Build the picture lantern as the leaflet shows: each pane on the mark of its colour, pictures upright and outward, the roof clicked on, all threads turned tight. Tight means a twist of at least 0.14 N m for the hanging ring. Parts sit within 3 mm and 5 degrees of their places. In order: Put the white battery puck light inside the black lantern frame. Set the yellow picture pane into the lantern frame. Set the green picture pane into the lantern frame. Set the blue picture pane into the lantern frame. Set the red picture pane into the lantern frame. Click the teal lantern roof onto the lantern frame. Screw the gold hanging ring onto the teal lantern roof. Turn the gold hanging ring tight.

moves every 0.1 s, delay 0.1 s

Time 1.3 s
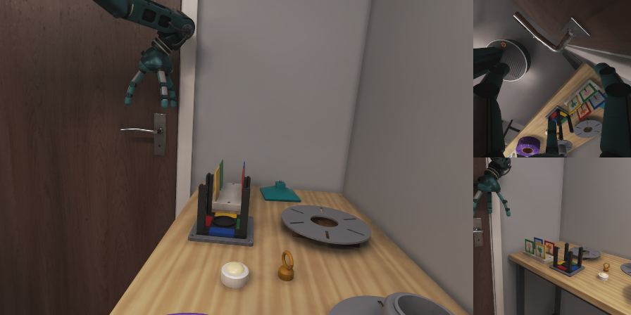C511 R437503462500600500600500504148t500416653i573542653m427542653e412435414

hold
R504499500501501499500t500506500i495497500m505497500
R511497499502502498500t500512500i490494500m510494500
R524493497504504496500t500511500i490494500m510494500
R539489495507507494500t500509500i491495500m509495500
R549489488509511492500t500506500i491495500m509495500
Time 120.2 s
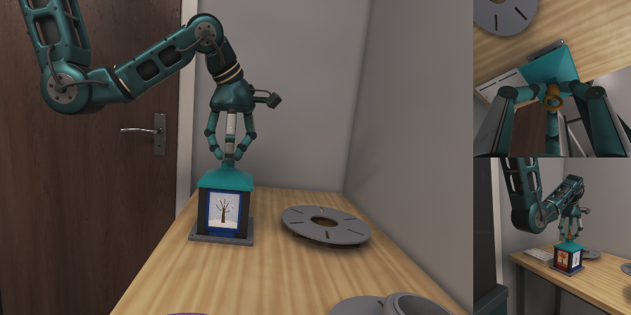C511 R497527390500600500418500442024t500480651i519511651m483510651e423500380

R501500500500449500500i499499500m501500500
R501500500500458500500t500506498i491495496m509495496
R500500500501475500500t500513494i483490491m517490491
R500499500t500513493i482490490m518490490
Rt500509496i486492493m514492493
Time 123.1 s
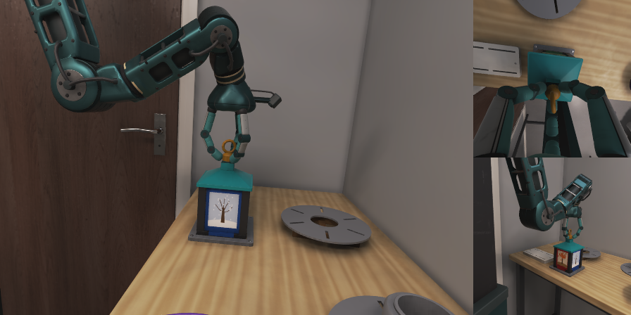C511 R497527390501600500467500406022t500481650i518510651m484509651e431497378

R499500500500535501500
R499500500500551500500t500511495i484491492
R500499500500553499500t500506497i492495496m509495496
R500500500500548499500t500500499i500500499m499500500
R500500500500525499500t500499500i501500500
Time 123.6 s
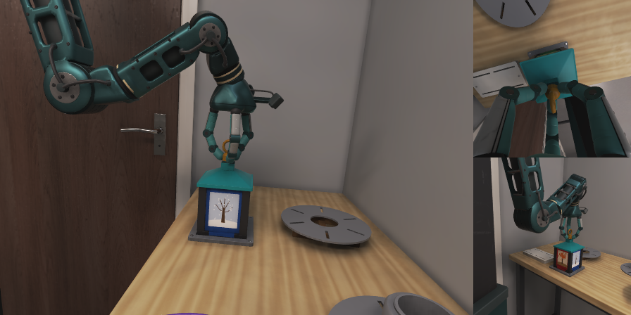C511 R497527390499600500419499441020t500482651i517510651m485509651e424499380

R500500500500492500500m499500500
R500500500500465500500
R500500500500449500500
R500500500500447500500t500502499i496497498m505497498
R501500500500452500500t500508497i488493495m512493494
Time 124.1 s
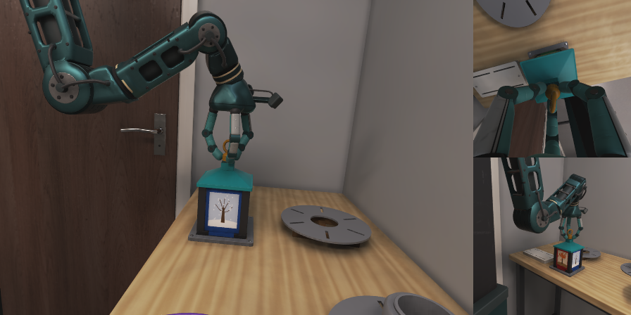C511 R497527390500600500432500426024t500480651i519511651m483510651e425499379

R501500500500475500500t500513494i482490491m518490490
R501499500500508500500
R500500500500535500500
R499500500500551500500
R499499500500554500500t500506498i492495496m508495496
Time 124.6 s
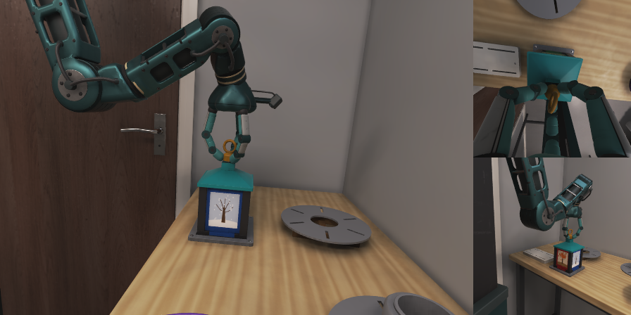C511 R497528390500600499440499420020t500482650i516509651m485509651e426499379

R500499501500548499500t500501500i499500500m500500501
R501499501500525499500t500499500i501500500m499500500
R501500500500492499500i501500500m499500500
R500500500500465500500t500499499m500500499
R500500500500449501500
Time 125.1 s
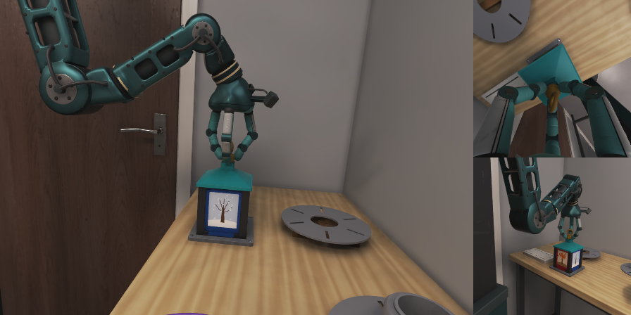C511 R497527390500600500411500455024t500480651i518511651m483510652e422500381

R501500500500446501500t500500501i498499500m502499500
R501500500501452500500t500506499i490494496m510495496
R501500500501475500500t500512495i483490491m517490491
R500500500500508500500t500513494i482490490m518490490
R499500500500535500500t500509496i486492492m515492492
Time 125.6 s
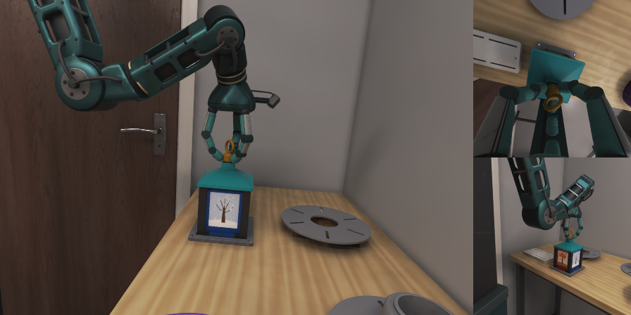C511 R497527390500600500468500405021t500482651i517510651m484509651e431497378

R499500500500551500500t500506497i489493494m511494494
R500500500500554500500t500503498i494497497m506497497
R500500500500548499500t500501500i499500500m501500500
R500499500500525499500t500499500i501500500m499501500
R500500500500492500500t500499500m499501500
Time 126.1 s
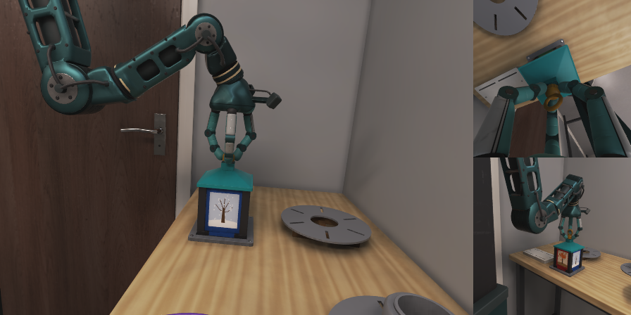C511 R497527390500600500408500460023t500481651i518511652m484509651e422500381

R500500500499465500500
R500500500500449500500
R501500500500447500500t500501502i502501501m501500501
R501500500500452500500t500499501i499499500m501500500
R501500500500475500500t500505498i490495496m509495496
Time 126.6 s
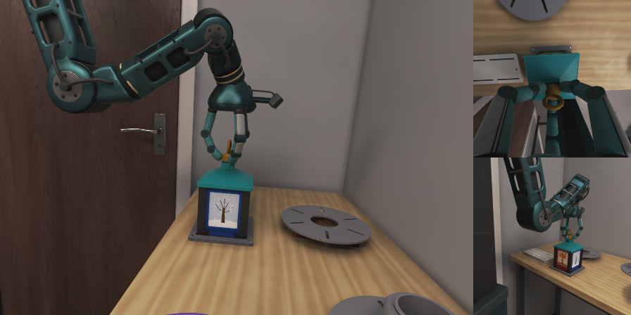C511 R497528390500600499447500415025t500480651i519511652m483510652e428498379

R501500500501508500500t500511494i483490491m516491491
R500500500500535500500t500512494i482490490m518490490
R499499500500551500500t500506498i489494495m512493494
R499499500500553500500t500503499i495497498m506497497
R500499501500548499500t500501500i500500501m499500500
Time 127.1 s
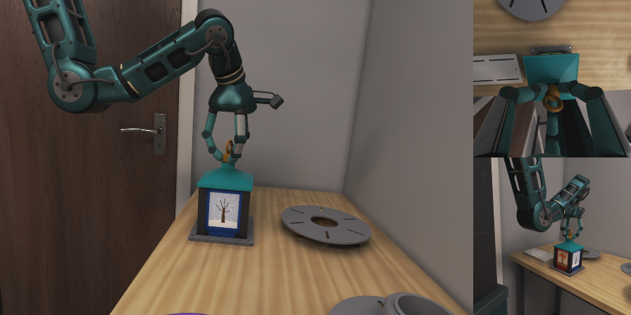C511 R497528390499600500424499434020t500482651i517510651m484509651e424499380

R500499501500525499500t500499500i501500500
R500499500500493499500t500498500i501501500m499501500
R500500499500465500500i501500499
R500500499500449501500
R500500500500446501500t500500501i500500501m499501501
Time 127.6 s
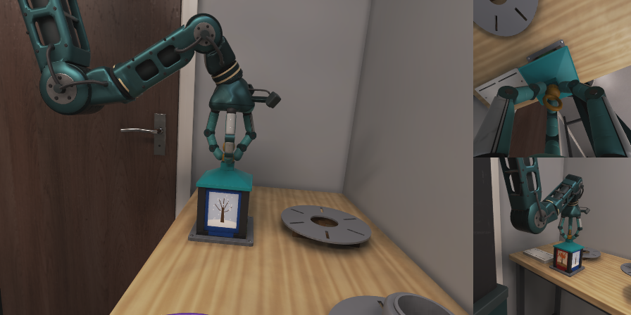C511 R497527390500600499425500434025t500479651i519511651m482510652e426499379

R501500500500452500500t500504499i494496498m506496497
Rt500510496i486492494m514492493
R500499500501508500500t500514493i481489489m520489489
R499499501501535500500t500510495i486492492m516491492
R499499500500551500500t500507497i489494494m512493494
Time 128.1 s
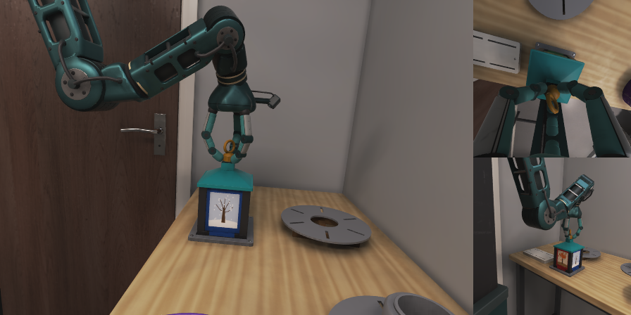C511 R497528390500600500461500408021t500482651i516509651m484509651e430498378

R500499500500554500500t500504499i495497498m506497498
R500499501500548499500t500501500i500500501m499500500
Rt500499500i501500500
R500500500500492500500t500499499i501501499m499501499
R500500500500465500500i500500499
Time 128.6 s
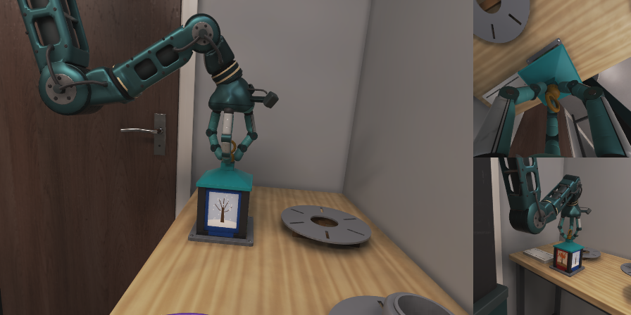C511 R497527390500600500408500461023t500480651i518510652m483510652e422500381

R500500500500449500500
R500500500500446500500t500500501i498499500m502499500
R501500500500452500500t500506498i490494496m509495496
R501500500500467500500t500512495i483490491m516491492
R501499500500484500500t500513494i482490490m517490490
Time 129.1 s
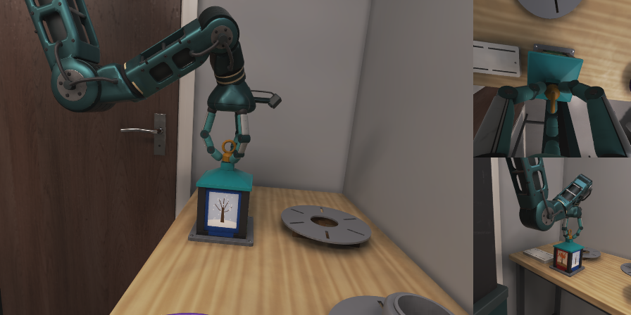C511 R497528390501600499468500405021t500481651i517510651m484509651e431497378

Rt500509496i486492493m513492493
Rt500509496
Ri486492492m514492493
R500500500501509500500t500510495
R500500500501524501500i485491491m514492492
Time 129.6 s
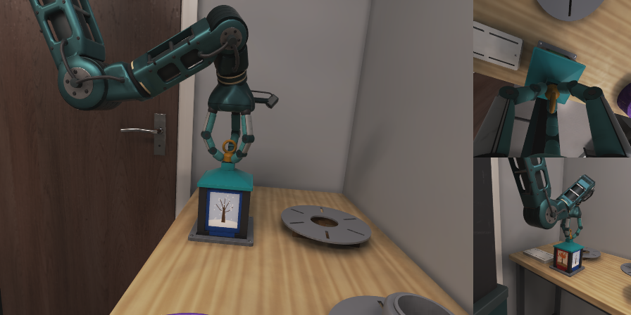C511 R497528390500600500475500403020t500482651i516509651m484509650e432497378

R499500500500540501500t500511495m515491491
R499500500500552500500
R499500500500553500500t500506497i492495496m508495496
R500499500500548500500t500499500i499500500m500500501
R500499500500525499500i501500500m499501500
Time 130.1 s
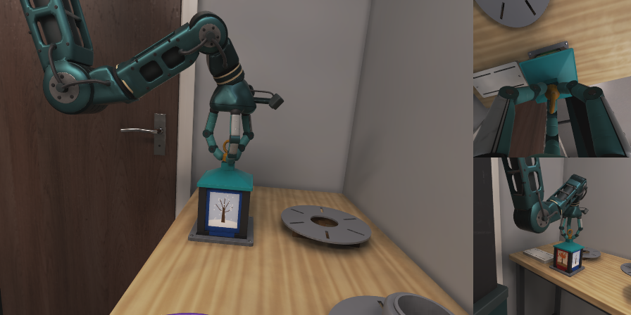C511 R497528390499600501414500449021t500481651i517510651m484509651e423500380

R500500500500492499500t500499500
R500501500499465500500
R500500500500449500500
R500500500500446500500t500502500i495497499m504498499
R501499500501452500500t500509497i488493494m511493495
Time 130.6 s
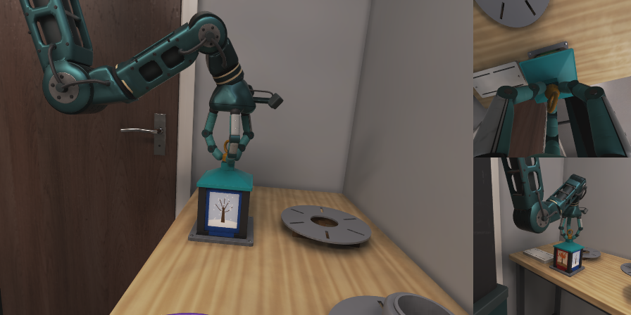C511 R497528390500600500439500420024t500479651i518510651m483510651e428498379

R501500500501475500500t500514494i482490490m517490491
R501500500500508500500t500510495i486492492m513492493
R499500500499535501500
R499500500500551500500
R500499500500554499500t500505498i493496497m507496497
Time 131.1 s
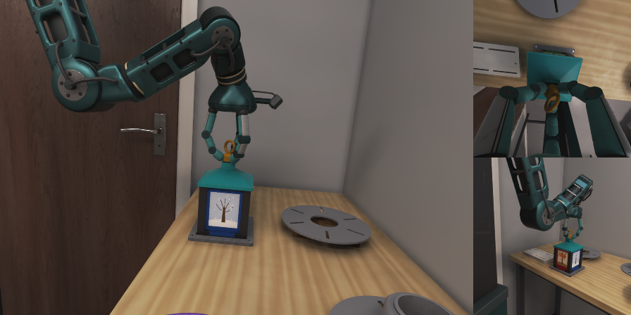C511 R497528390499600500447500415020t500481651i516509651m485509650e428498379

R500499500500548499500t500501500i499500500m500500501
Rt500499500i501500500m499500500
R500500500500492500500
R500500500500465500500i500500499m500500499
R500500500500449500500
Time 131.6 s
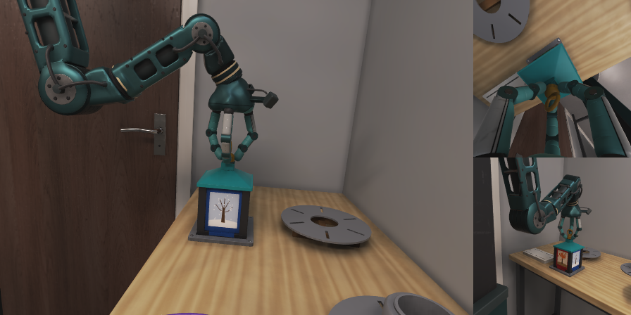C511 R497528390500600500414500449024t500479651i518510651m483510651e423499380

R501500500500447500500t500502500i495497499m504498499
R501500500500452500500t500508497i488493495m511494495
Rt500513494i482489490m517490491
R500500500501508500500
R500500500500536500500
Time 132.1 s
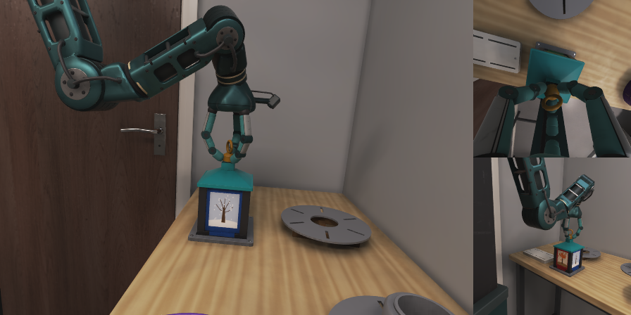C511 R497528390500600500468500405020t500481651i516509651m485509650e431497378

R499499501500551500500i484491491
R500499501500553500500t500506498i492495496m508495496
R500499500500548500500t500501500i499500500m500500501
R501499500500525499500t500499500i501500500m499500500
R501500500500492499500
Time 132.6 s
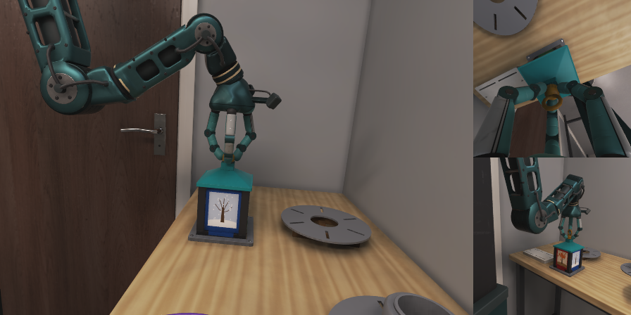C511 R497527390499600501408500461022t500480651i517510651m484509651e422500381

R500500500500465500500m500500499
R500500500500450500500
R501500500500447500500i498499500m502499500
R501500500500452500500t500506498i490494496m509495496
Rt500512495i483490491m516491491
